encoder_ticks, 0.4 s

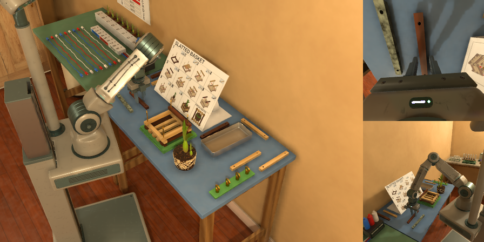R joints -8 52 52 116 -61 45 -9, 360 335 22, 0 0 -100, 96 29 0, 30. Torso joints 512. Base. Camera 55 -1263 1298, 24 71 -66, 94 -33 -2
1961,2640,2644,3371,1351,2562,1950,30,512,0,0,2048

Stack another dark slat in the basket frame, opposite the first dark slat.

1957,2646,2637,3370,1342,2556,1950,0,512,0,0,2048
